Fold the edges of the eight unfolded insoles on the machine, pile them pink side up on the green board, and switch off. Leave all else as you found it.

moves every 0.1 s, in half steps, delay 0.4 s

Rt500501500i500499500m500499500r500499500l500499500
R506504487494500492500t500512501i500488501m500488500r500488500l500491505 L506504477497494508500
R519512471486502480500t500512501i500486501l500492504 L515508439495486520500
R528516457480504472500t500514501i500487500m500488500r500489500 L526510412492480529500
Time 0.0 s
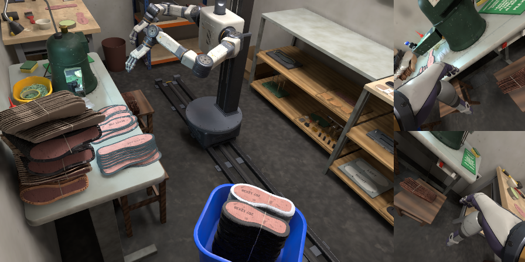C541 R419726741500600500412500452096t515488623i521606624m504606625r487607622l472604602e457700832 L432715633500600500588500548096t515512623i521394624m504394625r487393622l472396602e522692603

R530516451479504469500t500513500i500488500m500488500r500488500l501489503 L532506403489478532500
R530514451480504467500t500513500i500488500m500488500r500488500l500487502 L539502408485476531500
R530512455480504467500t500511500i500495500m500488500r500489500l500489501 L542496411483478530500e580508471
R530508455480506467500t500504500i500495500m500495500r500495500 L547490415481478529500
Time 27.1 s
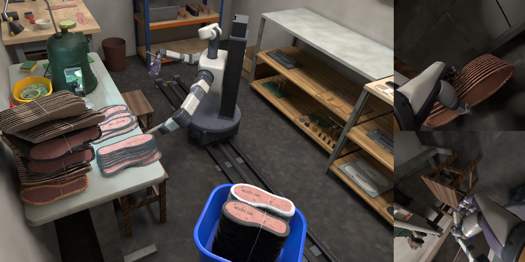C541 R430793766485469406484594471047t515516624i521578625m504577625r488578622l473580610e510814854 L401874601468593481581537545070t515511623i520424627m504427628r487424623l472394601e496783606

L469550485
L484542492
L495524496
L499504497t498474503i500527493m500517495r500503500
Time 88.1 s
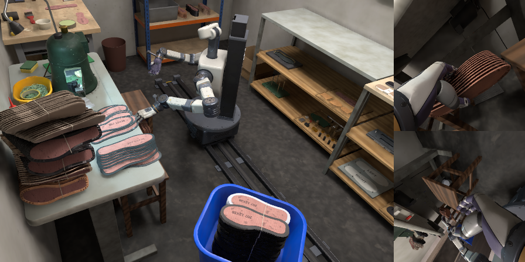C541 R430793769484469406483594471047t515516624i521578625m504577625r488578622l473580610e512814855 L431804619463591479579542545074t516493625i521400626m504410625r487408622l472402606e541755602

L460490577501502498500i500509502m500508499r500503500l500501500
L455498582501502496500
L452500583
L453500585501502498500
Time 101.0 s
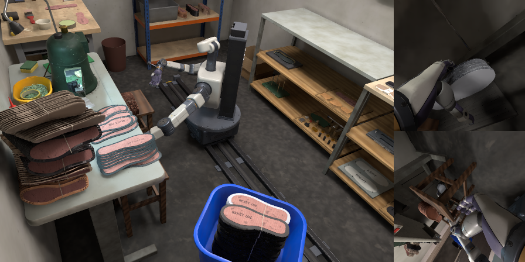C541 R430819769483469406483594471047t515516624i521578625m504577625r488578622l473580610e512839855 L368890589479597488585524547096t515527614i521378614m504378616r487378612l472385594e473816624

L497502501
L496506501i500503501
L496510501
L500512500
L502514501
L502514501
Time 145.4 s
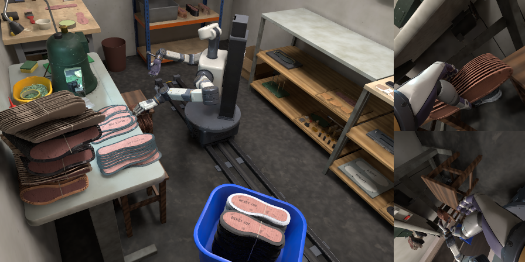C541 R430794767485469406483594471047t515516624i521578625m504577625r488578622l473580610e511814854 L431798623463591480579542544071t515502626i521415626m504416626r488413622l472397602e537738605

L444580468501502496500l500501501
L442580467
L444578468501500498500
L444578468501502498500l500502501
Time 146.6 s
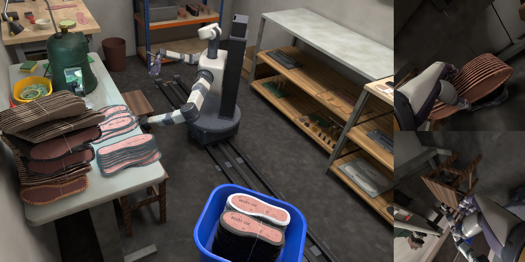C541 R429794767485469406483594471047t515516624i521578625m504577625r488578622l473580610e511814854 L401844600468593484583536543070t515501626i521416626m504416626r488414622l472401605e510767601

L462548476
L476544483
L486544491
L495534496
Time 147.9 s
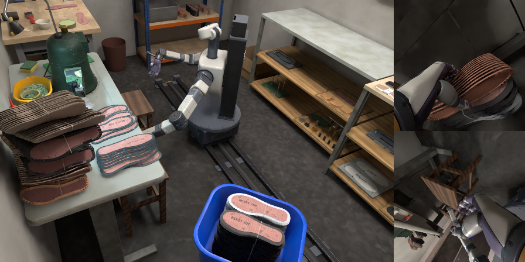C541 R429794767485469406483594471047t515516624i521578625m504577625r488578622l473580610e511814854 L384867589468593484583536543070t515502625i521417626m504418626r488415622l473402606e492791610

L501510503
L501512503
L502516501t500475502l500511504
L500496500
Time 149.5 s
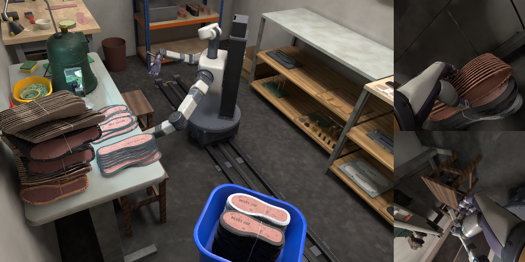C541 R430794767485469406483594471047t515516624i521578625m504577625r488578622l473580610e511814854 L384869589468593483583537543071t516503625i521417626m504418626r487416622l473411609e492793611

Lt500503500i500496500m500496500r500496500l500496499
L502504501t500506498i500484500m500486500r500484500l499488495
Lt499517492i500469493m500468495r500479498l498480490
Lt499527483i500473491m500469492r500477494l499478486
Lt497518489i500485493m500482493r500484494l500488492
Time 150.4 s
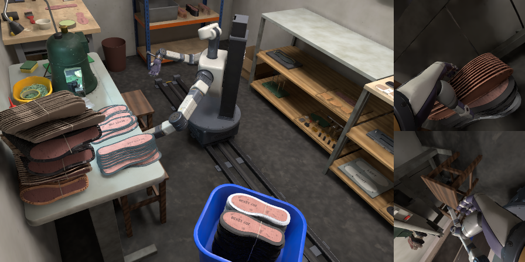C541 R430794767485469406483594471047t515516624i521578625m504577625r488578622l473580610e511814854 L385870589468593484583536543096t516527614i521385619m503384621r487390619l472389598e492793611

Lt502498501
Lt499499500
hold
hold
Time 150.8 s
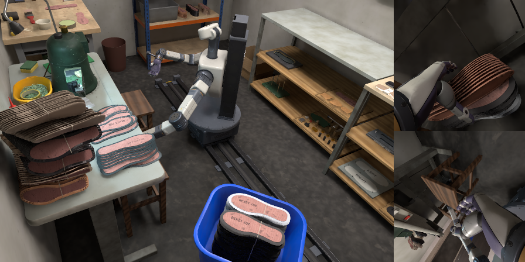C541 R430794767485469406483594471047t515516624i521578625m504577625r488578622l473580610e511814854 L385870589468593484583536543096t516524617i521384618m503383619r487383616l472388596e492793611

hold
hold
L505474504
L510446508
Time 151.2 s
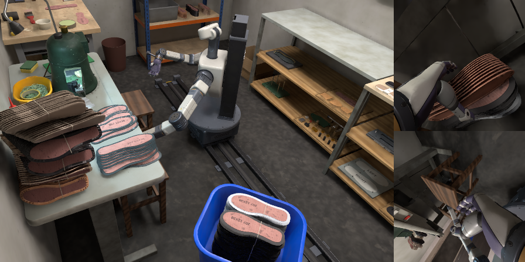C541 R430794767485469406483594471047t515516624i521578625m504577625r488578622l473580610e511814854 L385870589468593484583536543096t516523617i521384618m503383619r487383616l472388597e492793611

L514426507
L518430510
L528432518501500498500
L539432526501498496500
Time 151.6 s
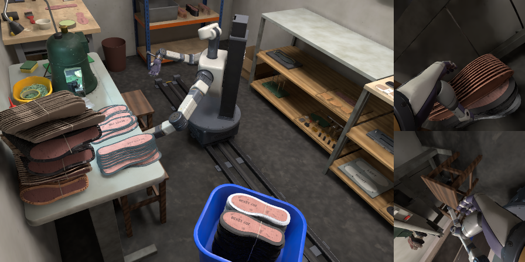C541 R429794767485469406483594471047t515516624i521578625m504577625r488578622l473580610e511814854 L385869589468593484583536543096t515522617i521384618m503383619r487383616l472388596e493792610

L554434534502498494500
L566434542504498495500
L575436547504496495500
L572440548505496493500
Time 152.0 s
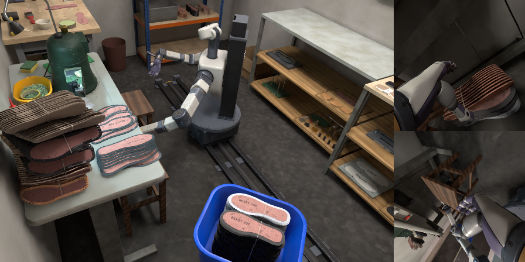C541 R430794767485469406483594471047t515516624i521578625m504577625r488578622l473580610e511814854 L390853592468593483583536543096t515523617i521384618m503383619r487383616l472387596e501778604

L548460532
L519484513
hold
hold
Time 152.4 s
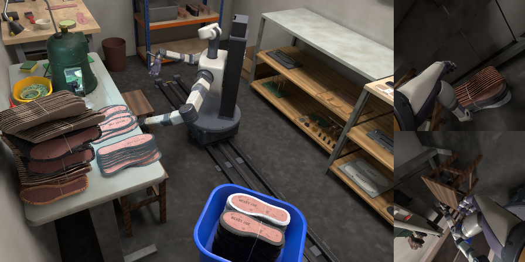C541 R430794767485469406483594471047t515516624i521578625m504577625r488578622l473580610e511814854 L403840601471594484583533546096t515523617i521384618m503383619r487383616l472387596e511764601

hold
hold
hold
hold
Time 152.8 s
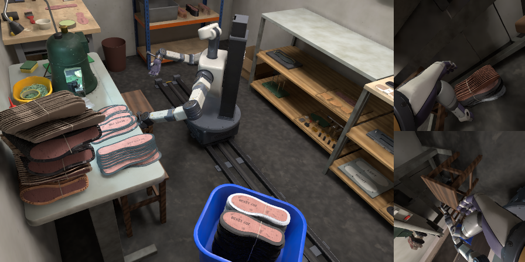C541 R430794767485469406483594471047t515516624i521578625m504577625r488578622l473580610e511814854 L407836604473595485583531546096t515523617i521384618m503383619r487383616l472387596e513762600

hold
hold
hold
hold
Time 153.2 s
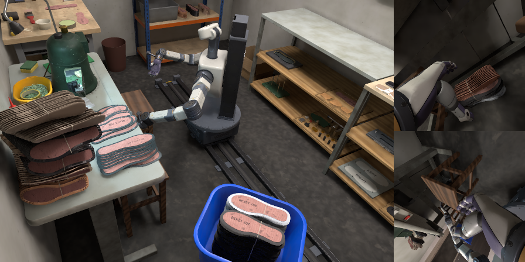C541 R430794767485469406483594471047t515516624i521578625m504577625r488578622l473580610e511814854 L407836604473595485583531546096t515523617i521384618m503383619r487383616l472387596e513762600

hold
hold
hold
hold
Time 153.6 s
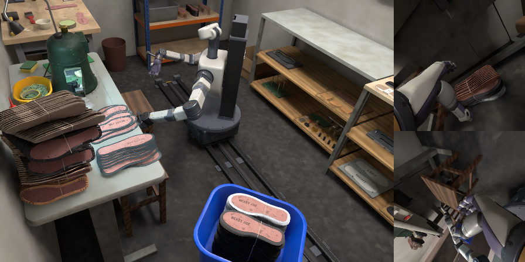C541 R430794767485469406483594471047t515516624i521578625m504577625r488578622l473580610e511814854 L407836604473595485583531546096t515523617i521384618m503383619r487383616l472387596e513762600

hold
hold
hold
hold
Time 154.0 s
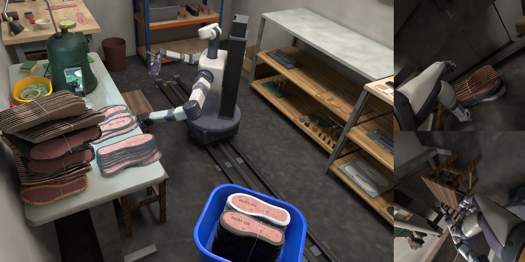C541 R430794767485469406483594471047t515516624i521578625m504577625r488578622l473580610e511814854 L407836604473595485583531546096t515523617i521384618m503383619r487383616l472387596e513762600

hold
hold
hold
hold
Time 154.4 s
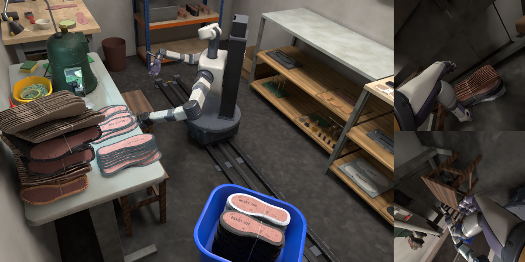C541 R430794767485469406483594471047t515516624i521578625m504577625r488578622l473580610e511814854 L407836604473595485583531546096t515523617i521384618m503383619r487383616l472387596e513762600

L523468514496500505500t500492504i500508505m501510505r500509506l500514509
L543436528494500511500t500488506i500510506m501512506r500511506l500516510
L558414535494500513500i500511506m500512505r500512505e561440500
L558418535494500513500i500512504m500511502r500512501l500510505
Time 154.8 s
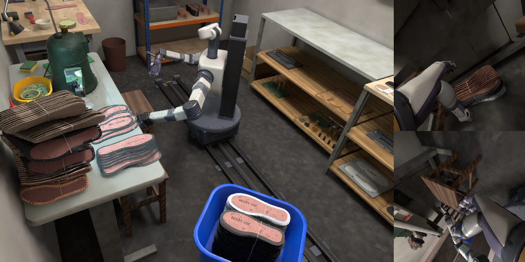C541 R430794767485469406483594471047t515516624i521578625m504577625r488578622l473580610e511814854 L407836604473595485583531546096t515523617i521384618m503383619r487383616l472387596e513762600

L558420535494500511500t500493502i500511502m500513500r500513500l500511503
L558420535494500511500t500494501i500511500m500512500r500512500
L556420534494500511500t500494501i500510500m500512500r500513500
L555418536494500513500t500489500i500511500m500506500r500506500
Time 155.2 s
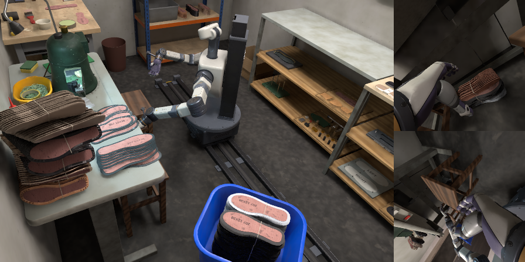C541 R430794767485469406483594471047t515516624i521578625m504577625r488578622l473580610e511814854 L415824609467593482581538545096t515512623i521395624m504396625r487395622l473404607e523752601

L555418536492500512500t500487500i500505500m500505500r500505500
L552426533492500510500t500488500i500504500m500504500r500503500
L535452521495500507500t500498500m500502500
Lt500489500i500509500m500506500
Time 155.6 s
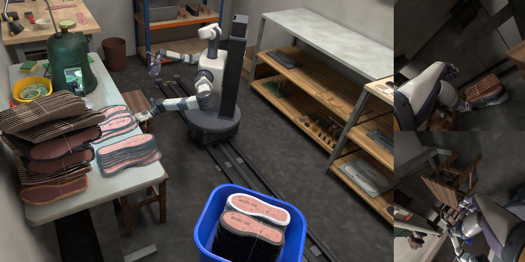C541 R430794767485469406483594471047t515516624i521578625m504577625r488578622l473580610e511814854 L425810614460589478578545543081t515505624i521408625m504410625r487410622l473414609e532744602

Lt500495500i500502500m500502500
Lt500483498i500507499m500505499
Lt500503500i500497500m500498500
hold
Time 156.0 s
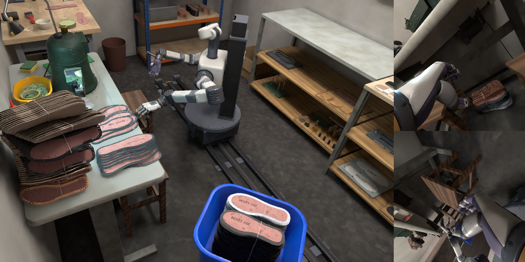C541 R430794767485469406483594471047t515516624i521578625m504577625r488578622l473580610e511814854 L435795621454585474574553541062t515492624i521415626m504416625r487416621l473414609e544737606

R500498500 L500498500
R500494500e500494500 L500494500e502494501
R500488500e500488500 L500488500e502486501
R500482500e500480500 L500482500e500478500
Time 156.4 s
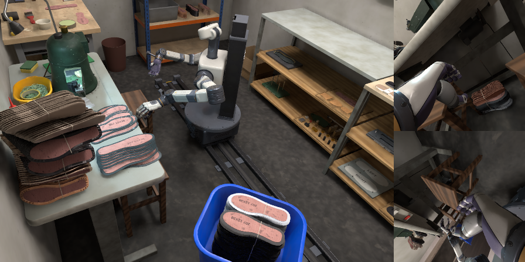C541 R430794767485469406483594471047t515516624i521578625m504577625r488578622l473580610e511814854 L435795621454585474574553541046t515481624i521421625m504420625r487416621l473414609e544737606

R500474500e500474500 L500474500e500472500
R500466500e500466500 L500466500e500466500
R500460500e500460500 L500460500e502462501
R500454500e498456499 L500454500e504458501
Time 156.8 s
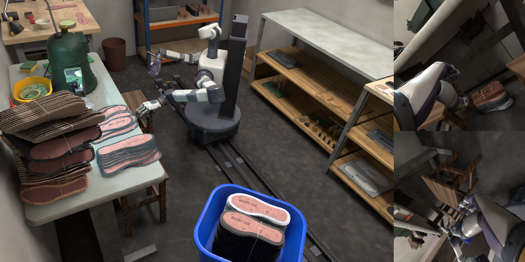C541 R430793767485469406483594471047t515516624i521578625m504577625r488578622l473580610e511813854 L435794621454585474574553541057t515489625i521417626m504417625r487416621l473414609e544736606

R500448500e497454501 L500448500e506454502
R500450500e498454499 L500450500e504454501
R500454500e500456500 L500454500e502456501
R500458500e500458500 L500458500e500458500
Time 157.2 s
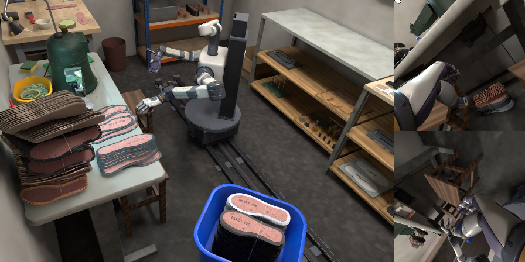C541 R430786767485469406483594471047t515516624i521578625m504577625r488578622l473580610e511807854 L435787621454585474574553541057t515489625i521417626m504417625r487416621l473414609e544729607

R500458500e500458500 L500458500e500458500
R500458500e500458500 L500458500e500458500
R500460500e500458500 L500460500e500458500
R500462500e500460500 L500460500e500460500
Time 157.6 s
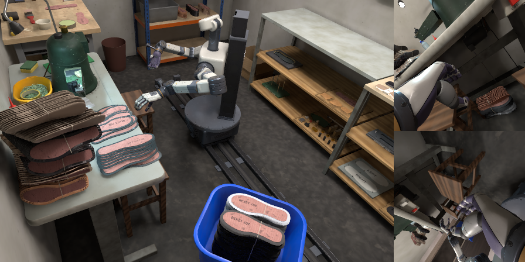C541 R430777767485469406483594471047t515516624i521578625m504577625r488578622l473580610e510798855 L435777621454585474574553541057t515489625i521417626m504417625r487416621l473414609e545720607

R500462500e501460498 L500462500e500460500
R500458500e500458500 L500458500e500458500
R500456500e500456500 L500456500e500456500
R500456500e500456500 L500458500e500456500
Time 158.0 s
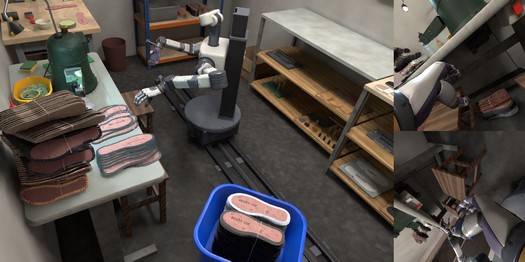C541 R430767767485469406483594471047t515516624i521578625m504577625r488578622l473580610e510787855 L435768621454585474574553541057t515489625i521417626m504417625r487416621l473414609e545710607

R500458500e501458498 L500460500e500458500
R500458500e501458498 L499460502e500458500
R500458500e500458500 L499458502e500458500
R500458500e500458500 L500456500e502458501
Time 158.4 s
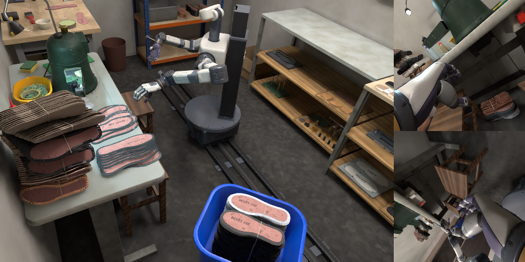C541 R430759767485469406483594471047t515516624i521578625m504577625r488578622l473580610e510779855 L435760621454585474574553541057t515489625i521417626m504417625r487416621l473414609e545701607

R500458500e500458500 L500456500e502458501
R500458500e500458500 L500456500e502458501
R500460500e500460500 L500460500e500460500
R500460500e500460500 L500462500e500460500
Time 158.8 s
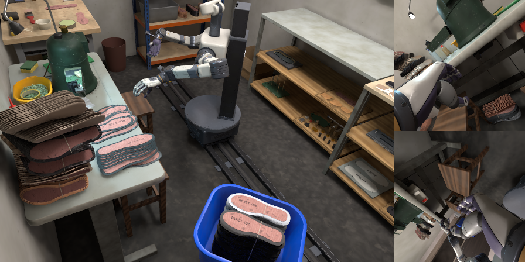C541 R430750767485469406483594471047t515516624i521578625m504577625r488578622l473580610e510771855 L435751621454585474574553541057t515489625i521417626m504417625r487416621l473414609e545693607

R500462500e503460499 L500464500e501460498
R500456500e500456500 L500458500e500458500
R500460500e501458498 L500460500e500458500
R500456500e500458500 L500456500e502456501
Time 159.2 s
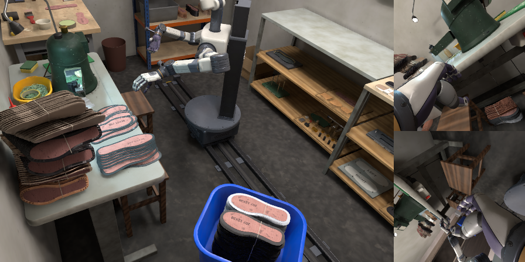C541 R430742767485469406483594471047t515516624i521578625m504577625r488578622l473580610e510762855 L435743621454585474574553541057t515489625i521417626m504417625r487416621l473414609e545685607

R500458500e500458500 L500456500e502458501
R500460500e500458500 L500458500e500460500
R500460500e500458500 L500458500e500458500
R500458500e500458500 L498460499e500458500
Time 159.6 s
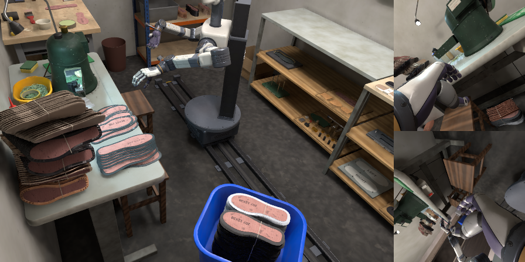C541 R430734767485469406483594471047t515516624i521578625m504577625r488578622l473580610e510754854 L435735621454585474574553541057t515489625i521417626m504417625r487416621l473414609e545676607

R500458500e500460500 L500460500e500460500
R500462500e501460498 L500462500e501462498
R500460500e503458499 L500458500e501458498
R500456500e500454500 L500454500e500454500
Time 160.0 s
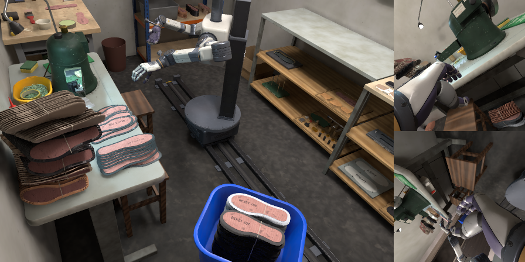C541 R430727767485469406483594471047t515516624i521578625m504577625r488578622l473580610e510748855 L435727621454585474574553541057t515489625i521417626m504417625r487416621l473414609e545670607

R500456500e500454500 L500456500e500454500
R500456500e500456500 L500456500e500456500
R500456500e500456500 L500456500e500456500
R500454500e500456500 L500454500e502456501
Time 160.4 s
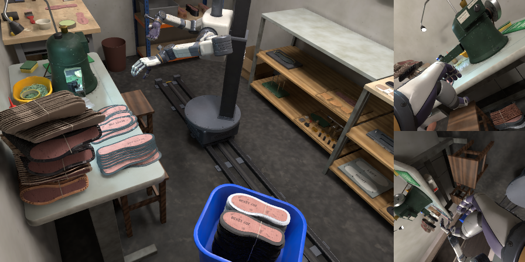C541 R430717767485469406483594471047t515516624i521578625m504577625r488578622l473580610e510737854 L435718621454585474574553541057t515489625i521417626m504417625r487416621l473414609e545659607

R500456500e500456500 L500456500e502456501
R500456500e500456500 L500456500e500456500
R500456500e500456500 L500458500e500456500
R500460500e503458499 L500460500e498458499
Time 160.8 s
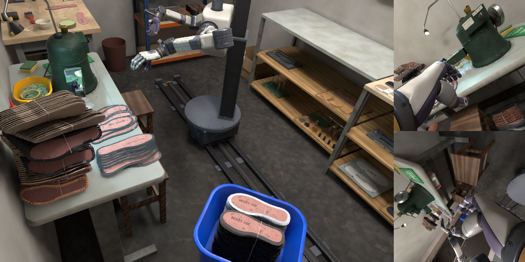C541 R429708767485469406483594471047t515516624i521578625m504577625r488578622l473580610e510728854 L435709621454585474574553541057t515489625i521417626m504417625r487416621l473414609e545650607

R500466500e504460499 L500468500e497460497
R500474500e504466499 L500472500e497466497
R500482500e503478499 L500482500e498478499
R500488500e500488500 L500488500e500488500
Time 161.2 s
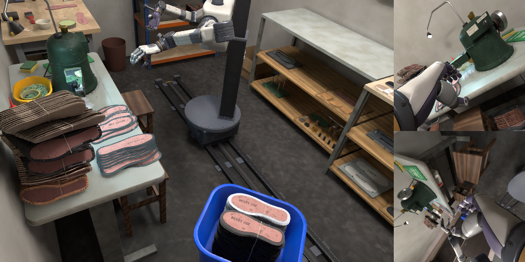C541 R429700767485469406483594471047t515516624i521578625m504577625r488578622l473580610e510722855 L435701621454585474574553541057t515489625i521417626m504417625r487416621l473414609e545644607

hold
hold
L500498500
hold
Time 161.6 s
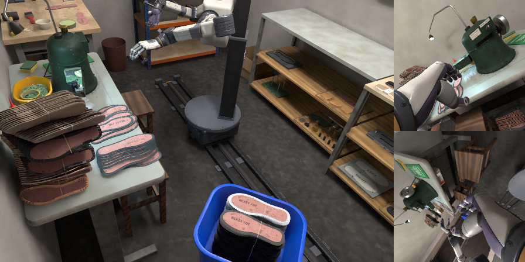C541 R430695767485469406483594471047t515516624i521578625m504577625r488578622l473580610e511715854 L435696621454585474574553541057t515489625i521417626m504417625r487416621l473414609e544637606

hold
hold
hold
hold
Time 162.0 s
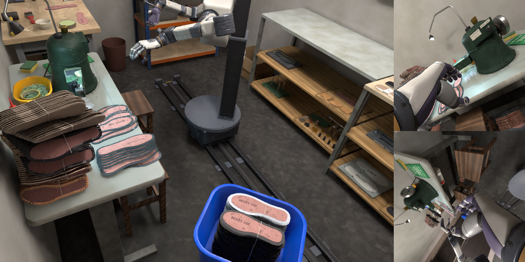C541 R430694767485469406483594471047t515516624i521578625m504577625r488578622l473580610e511714854 L435695621454585474574553541057t515489625i521417626m504417625r487416621l473414609e544637606

hold
hold
hold
hold
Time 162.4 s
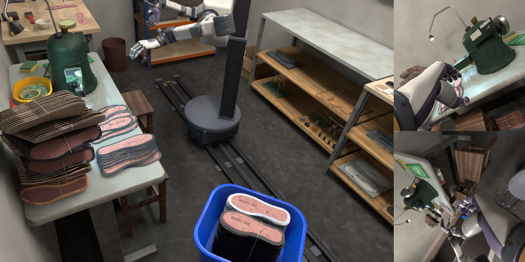C541 R430694767485469406483594471047t515516624i521578625m504577625r488578622l473580610e511714854 L435695621454585474574553541057t515489625i521417626m504417625r487416621l473414609e544637606

hold
L498498499498502499500
L496496499492506499500
L492492497485510499500
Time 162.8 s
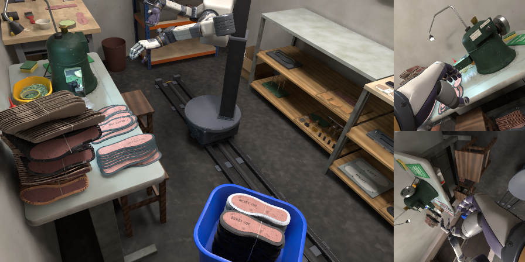C541 R430694767485469406483594471047t515516624i521578625m504577625r488578622l473580610e511714854 L435695621454585474574553541057t515489625i521417626m504417625r487416621l473414609e544637606

L491488495480514497500e502504501
L487484494473518497500e504504499
L486482493465522496500e504504499
L484480492456524498500e504504499
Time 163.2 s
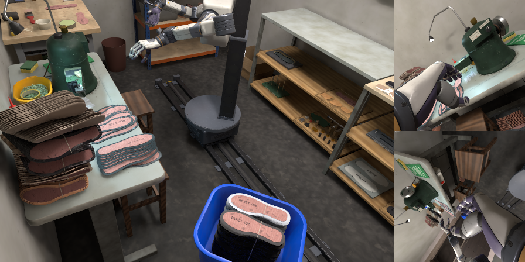C541 R430694767485469406483594471047t515516624i521578625m504577625r488578622l473580610e511714854 L434695620453584472575554537057t515489625i521417626m504417625r487416621l473414609e544636607

L484476492451526496500e506504500
L482474490443530495500e508504501
L483470488434530494500e508504501
L483470488426532493500e508504501
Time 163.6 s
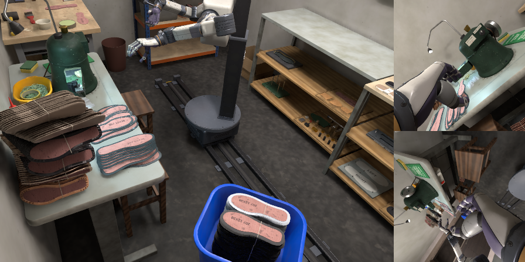C541 R430694767485469406483594471047t515516624i521578625m504577625r488578622l473580610e511714854 L432692619451579463579558519057t515489625i521417626m504417625r487416621l473414609e545637606

L481468489418532493500e507506498
L482468490412534492500e511506500
L484468490407532493500e511506500
L486468491399532492500e510506501
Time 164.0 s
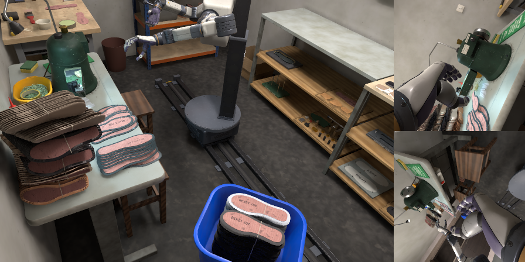C541 R430694767485469406483594471047t515516624i521578625m504577625r488578622l473580610e511714854 L429686616445563446582555481057t515489625i521417626m504417625r487416621l473414609e546637607

L487470494393530492500e511506500
L489474494386530492500e511506500
L492478497382530493500e513506500
L496486499380530492500e512508502
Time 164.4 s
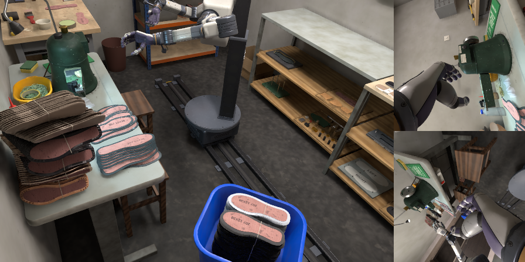C541 R430694767485469406483594471047t515516624i521578625m504577625r488578622l473580610e511714854 L425678614433528431574525438057t515489625i521417626m504417625r487416621l473414609e548638607

L497494501375528493500e513508500
L500502500374528492500e511508500
L503512499372528491500e513506500
L506524496370530489500e510506501
